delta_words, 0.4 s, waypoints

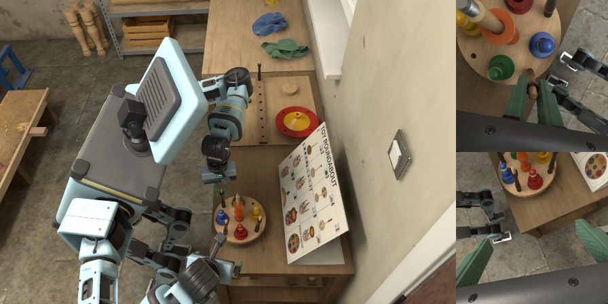R -87 935 362, 12 84 53, 97 1 -23, 110. L -89 1048 650, 2 98 -20, -99 0 -13, 14. Base. Camera 1190, -5 78 62, 100 6 0

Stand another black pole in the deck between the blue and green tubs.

R right 0 L down 1 tipaway 0 open 22 B500500500
